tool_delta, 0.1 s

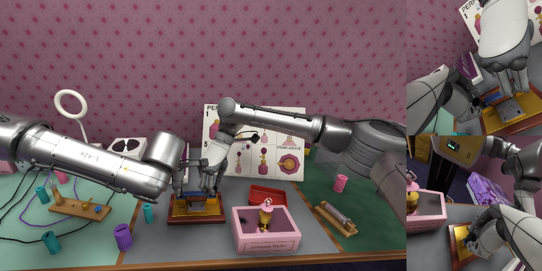R 34 411 453, -1 100 1, -66 0 -75, 17, tips 16 34 134, 26 68 135, 7 67 134, -11 46 60. L -81 410 447, 1 100 0, 15 0 -99, 17, tips 16 -33 134, 26 -66 135, 6 -65 135, -11 -46 60. Base. Camera 1300, 0 45 90, 100 0 0

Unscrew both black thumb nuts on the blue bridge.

R500501500499501450485t500511497i499494498m500496499r500500500 L501500500501499450485t499486496i499506498m500505497r500501501 B500500500
